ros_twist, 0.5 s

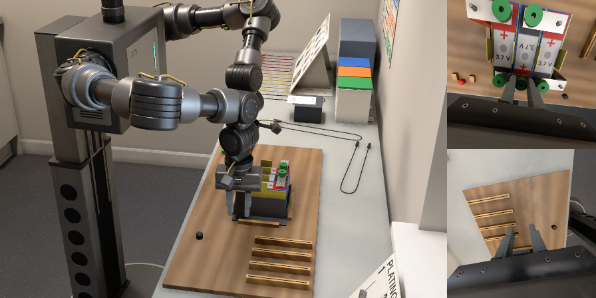R 497 -294 188, 0 0 -100, -99 -16 0, 31. L 446 -8 144, 0 0 -100, 2 -100 0, 23. Base. Camera 798 -1446 1009, -25 84 -48, 96 28 -1

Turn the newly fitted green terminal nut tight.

right_twist: {linear: {x: 0.000, y: 0.000, z: 0.000}, angular: {x: 0.00, y: 0.00, z: 0.00}}
right_gripper: {position: 0.031}
left_twist: {linear: {x: -0.005, y: -0.005, z: 0.000}, angular: {x: 0.01, y: 0.01, z: -2.17}}
left_gripper: {position: 0.012}
cmd_vel: {linear: {x: 0.000, y: 0.000}, angular: {z: 0.000}}
